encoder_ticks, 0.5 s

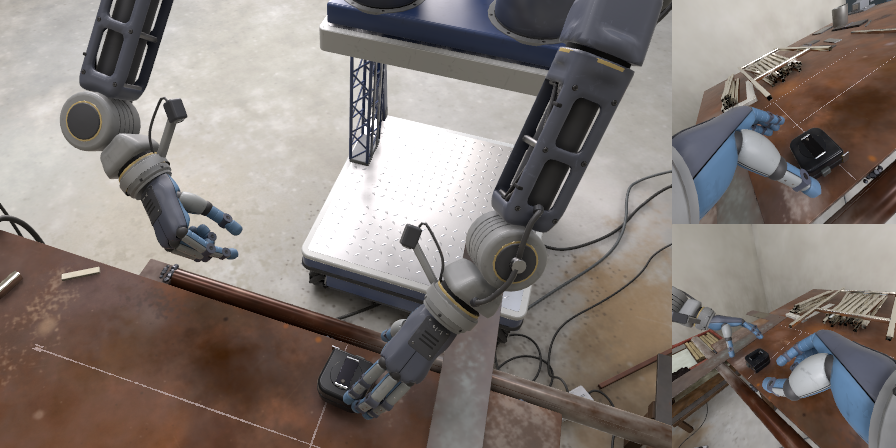R joints 26 63 10 74 65 62 -63, 796 -144 875, -27 78 -57, 94 33 0, 13, tips 13 22 105, 12 57 105, 5 37 63, -8 34 56. L joints 15 64 18 83 -84 -19 80, 856 63 789, 2 -47 -88, -99 11 -9, 81, tips 13 10 103, 18 -89 104, 3 -89 105, -11 -90 102. Torso joints 511. Camera 1194 148 1470, -60 -23 -77, -35 94 -1
2341,2768,2167,2895,2787,2758,1327,13,13,22,105,12,57,105,5,37,63,-8,34,56,2221,2778,2247,2993,1091,1833,2955,81,13,10,103,18,-89,104,3,-89,105,-11,-90,102,511

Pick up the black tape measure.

2341,2768,2167,2895,2787,2758,1327,13,13,21,105,12,57,105,5,37,63,-8,34,56,2197,2836,2249,2964,1197,1838,2845,81,13,10,103,18,-89,104,3,-89,105,-11,-90,102,511
